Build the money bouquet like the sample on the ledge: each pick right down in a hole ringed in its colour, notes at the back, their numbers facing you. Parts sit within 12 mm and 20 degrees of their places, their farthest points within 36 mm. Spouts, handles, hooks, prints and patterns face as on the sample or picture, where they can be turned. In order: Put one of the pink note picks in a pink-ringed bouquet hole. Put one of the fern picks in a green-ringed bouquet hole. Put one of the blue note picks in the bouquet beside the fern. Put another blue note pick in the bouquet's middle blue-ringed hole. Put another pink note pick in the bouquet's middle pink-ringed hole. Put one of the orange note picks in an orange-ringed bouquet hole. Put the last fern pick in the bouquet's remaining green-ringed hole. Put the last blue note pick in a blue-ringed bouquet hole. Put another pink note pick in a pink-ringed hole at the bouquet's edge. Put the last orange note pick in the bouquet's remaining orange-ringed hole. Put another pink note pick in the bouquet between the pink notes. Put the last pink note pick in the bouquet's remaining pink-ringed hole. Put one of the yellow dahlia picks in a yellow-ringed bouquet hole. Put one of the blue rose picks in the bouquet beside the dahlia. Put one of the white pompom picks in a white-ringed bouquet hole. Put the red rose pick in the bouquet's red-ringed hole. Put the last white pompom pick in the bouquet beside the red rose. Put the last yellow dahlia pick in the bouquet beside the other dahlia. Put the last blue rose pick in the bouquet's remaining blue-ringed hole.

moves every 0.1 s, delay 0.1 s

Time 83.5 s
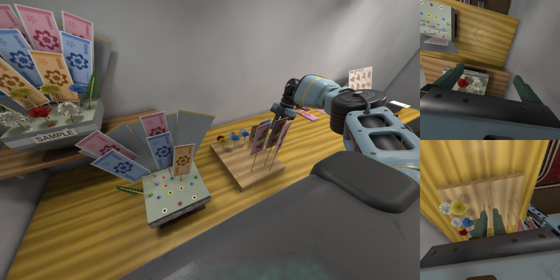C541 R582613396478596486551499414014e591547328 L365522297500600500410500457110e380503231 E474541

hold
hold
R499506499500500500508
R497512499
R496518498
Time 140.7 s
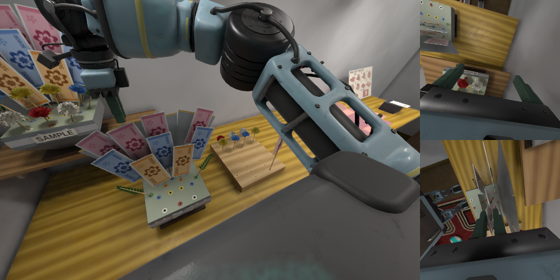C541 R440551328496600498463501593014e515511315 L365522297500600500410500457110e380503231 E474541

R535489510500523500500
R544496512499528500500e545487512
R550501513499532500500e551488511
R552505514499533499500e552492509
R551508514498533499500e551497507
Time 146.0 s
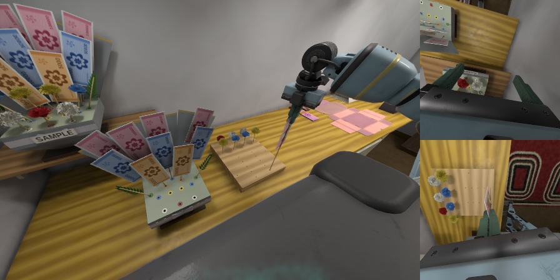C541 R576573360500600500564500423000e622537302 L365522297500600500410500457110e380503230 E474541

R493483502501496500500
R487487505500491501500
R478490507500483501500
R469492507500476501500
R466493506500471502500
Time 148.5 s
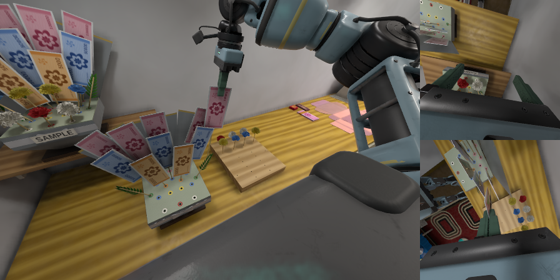C541 R502547357485599493472502596000e575515326 L365522297500600500410500457110e380503230 E474541

R454495481501486503500
R457500481501491503500
R463505483501495502500e476496501
R473509487
R483509491500500501500
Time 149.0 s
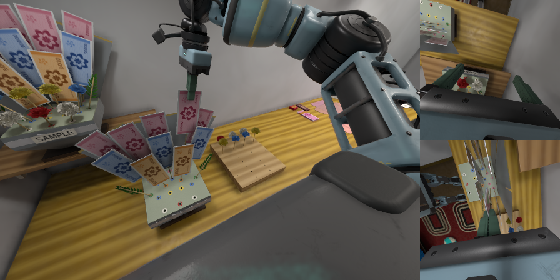C541 R481547348483598492457500590000e560513328 L365522297500600500410500457110e380503230 E474541

R492507496
hold
hold
R500499500
R500500500
R499504499
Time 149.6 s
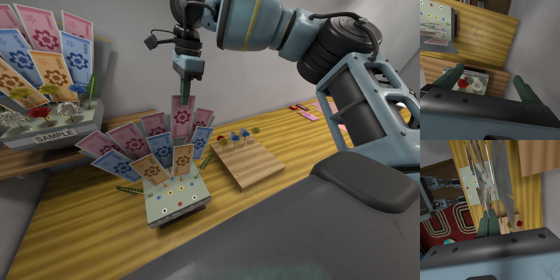C541 R478549347482598492458500591000e559513328 L365522297500600500410500457110e380503230 E474541

R499508498
R498510499
R498510499
R498510499
R498510499
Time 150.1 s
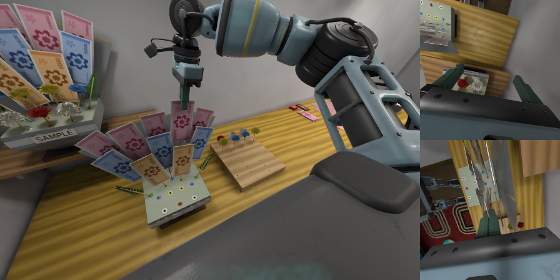C541 R477554346482598492458499591000e559515329 L365522297500600500410500457110e380503230 E474541

R498511499
R498514499
R498516500
R498518500
R498517500499500500500
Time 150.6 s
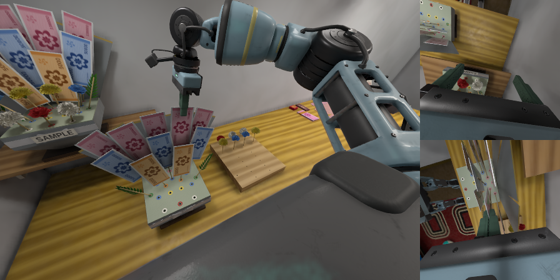C541 R476560346482598492458499591000e559518330 L365522297500600500410500457110e380503231 E474541

R498514500
R499510500
hold
hold
R499506499
R498509499
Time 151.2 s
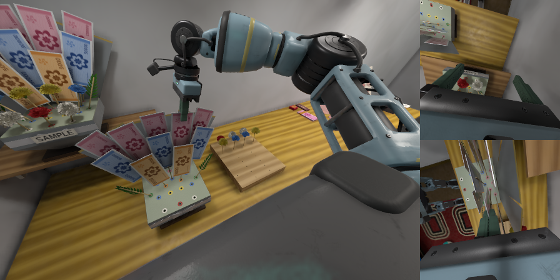C541 R476563346482598492458500591001e559520331 L365522297500600500410500457110e380503231 E474541

hold
R499509500
hold
R499508500
R499507500500500499513
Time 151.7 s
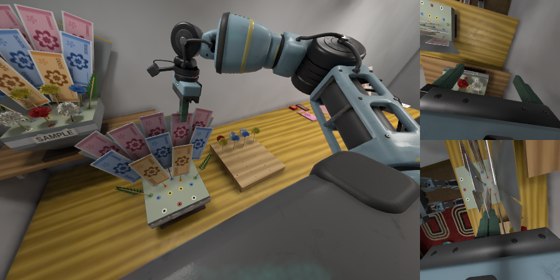C541 R476564346481598492458500591001e559520331 L365522297500600500410500457110e380503231 E474541

R499505500
R500501500
R502488501
R504482501e502490496
R505482502e502490496
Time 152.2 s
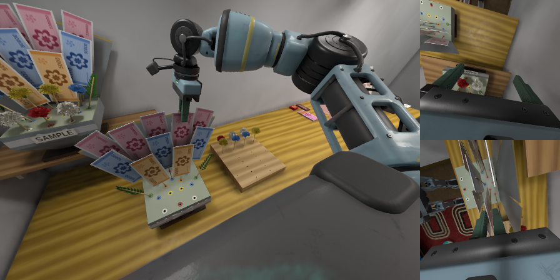C541 R476562346482598492458500591014e559519330 L365521297500600500410500457110e380503230 E474541

R505483503500499500500e503492496
R507485506501498500500
R512486508501498500500
R520489513502496499500
R528491519504494498500
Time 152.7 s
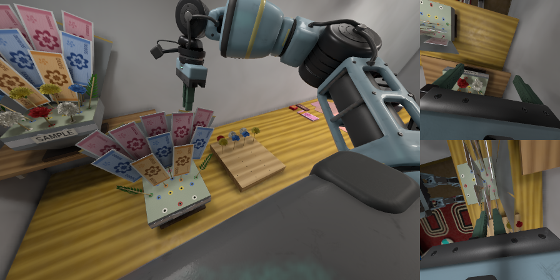C541 R481553349482598493455499589014e561516329 L365522297500600500410500457110e380503231 E474541

R535499525506492498500
R540507528507491497500
R542514528507490496500
R540518528507490496500e526509497
R538523527507490496500
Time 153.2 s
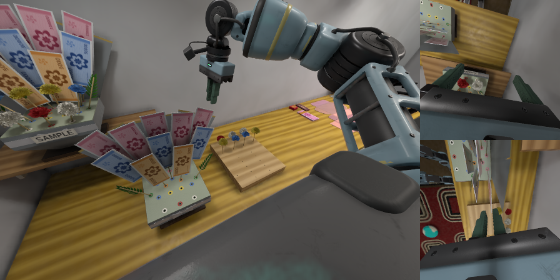C541 R504557365489599503439491579014e576519328 L365522297500600500410500457110e380503230 E474541

R537525526506490495500
R537528526506490495500
R536529526506491495500
R535529525506491495500
R535529525506490495500
